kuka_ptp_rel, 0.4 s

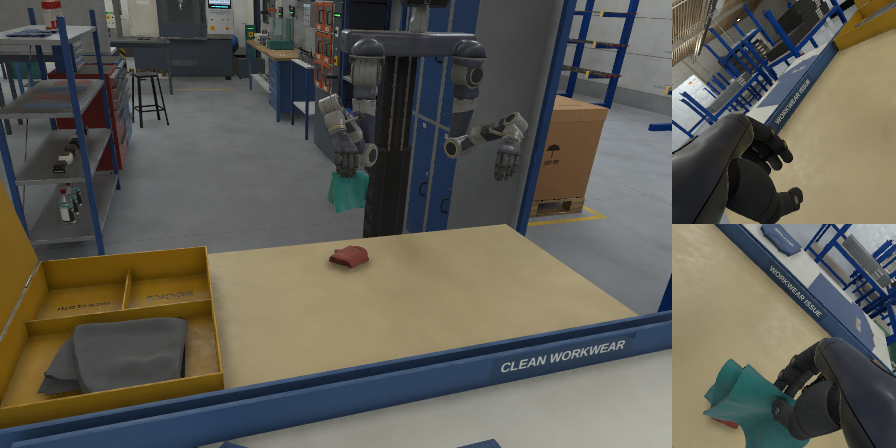R joints 25 6 27 126 33 -106 -44, 344 -346 283, 5 1 -100, 99 14 5, 6, tips 14 39 123, 21 60 125, 4 61 125, -13 56 122, -28 57 109. L joints 102 6 -83 116 53 -79 -49, 437 178 272, 28 -24 -93, -72 59 -37, 28, tips 15 -25 124, 21 -69 125, 4 -68 125, -12 -69 122, -27 -71 109. Torso joints 751. Base. Camera 1840 -861 809, -87 28 -41, 29 96 4

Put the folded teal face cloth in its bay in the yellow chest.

R: PTP_REL {A1 -0.18, A2 -0.02, A3 -0.15, A4 0.06, A5 -0.16, A6 0.12, A7 0.23}
R: GRIP(0.0)
L: PTP_REL {A1 -0.17, A2 0.22, A3 0.14, A4 -0.04, A5 0.18, A6 0.09, A7 0.10}
SET_base({forward 9.7, left -85.8, turn_left 0.01})
